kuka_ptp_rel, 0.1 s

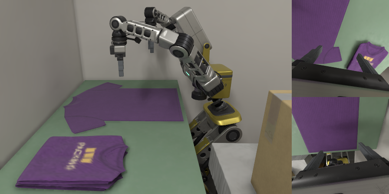R joints 158 32 -112 93 -34 105 -122, 312 -138 1112, 0 0 -100, 0 -100 0, 110. L joints 143 21 -131 57 -42 105 -156, 489 215 1084, 0 0 -100, 0 100 0, 110. Torso joints 235. Base. Camera 461 1253 1371, -7 -92 -38, -100 9 -2

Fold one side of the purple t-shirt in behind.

SET_base({forward 0.0, left 0.0, turn_left 0.62})
